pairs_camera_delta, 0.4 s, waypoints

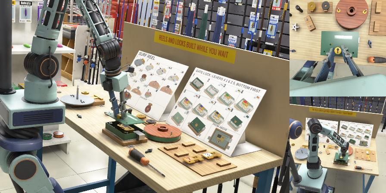R -101 65 1626, 11 85 51, 80 23 -56, 27. Base. Camera 1480, 9 -96 -27

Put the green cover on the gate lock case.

position x=-1 y=+13 z=+5 rotation rx=+0.7 ry=+0.3 rz=-0.8 grip=-11 | base forward=+0 left=+0 turn_left=+0.0
